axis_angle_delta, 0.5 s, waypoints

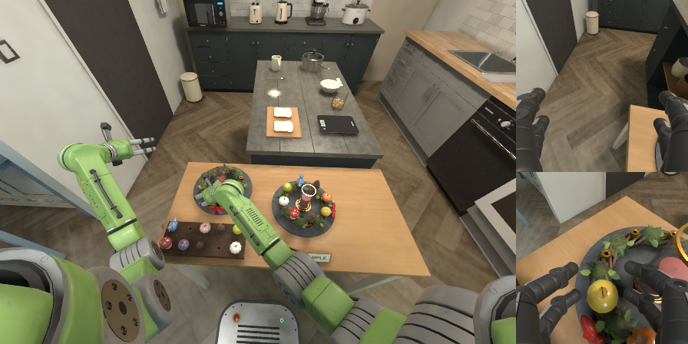R 550 250 909, 46 55 -70, 77 -64 0, 52, tips 18 -34 147, 18 34 147, -18 34 147, -18 -35 147. L 630 520 1096, 80 15 -57, 18 -98 0, 126, tips 18 74 147, 18 -74 147, -18 -74 147, -18 74 147. Base. Head 3 50. Camera 110 7 1600, 63 3 -77, 5 -100 0

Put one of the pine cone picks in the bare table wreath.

right position: -0.3 0.0 1.9; rotation: -0.02 -1.00 0.01 0.5; gripper: 5.4; thumb: 0.0 -0.1 0.0; index: 0.0 0.1 0.0; middle: 0.0 0.0 0.0; ring: 0.0 0.0 0.0
left position: 0.0 0.1 -0.6; rotation: 0.22 0.98 0.00 0.1
base: 0.0 0.0 0.0
